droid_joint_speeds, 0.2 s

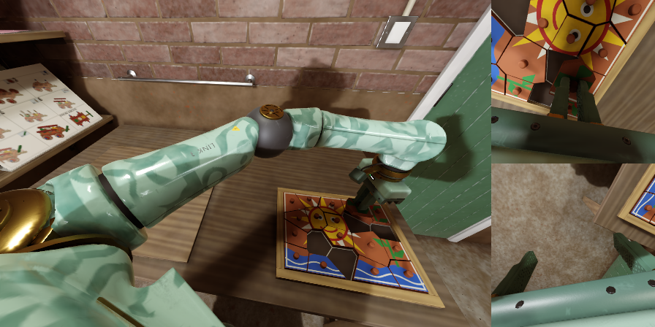R joints 100 78 -70 122 -129 132 -159, 402 -364 1000, 1 1 -100, 42 91 1, 110. L joints 105 -7 -100 50 130 -100 35, 586 -48 892, 0 -1 -100, 78 62 0, 12. Torso joints 243. Base. Head 37 42. Camera 174 51 1284, 59 45 -67, 60 -80 0

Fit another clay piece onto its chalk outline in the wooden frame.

[0.01, -0.02, 0.00, 0.01, -0.01, 0.02, 0.02, 0.00, 0.01, 0.04, 0.00, 0.05, 0.00, 0.01, 0.01, 1.00, 0.000, 0.009, -0.214, 0.00, 0.00, 0.00]
